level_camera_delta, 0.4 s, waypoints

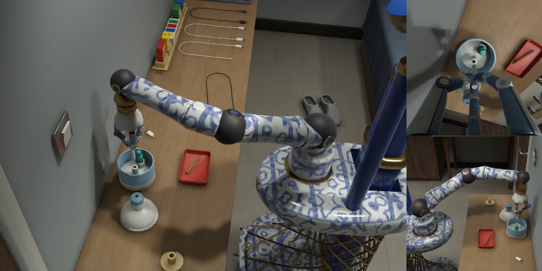R -204 1075 1017, 1 100 -1, 98 -1 -20, 6, tips 0 -11 146, 9 6 146, -10 6 146. Base. Camera 1257, 2 71 70, 100 -2 0

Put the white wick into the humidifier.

R500524499500500501494t500510495i487492492m513493492 B500500500
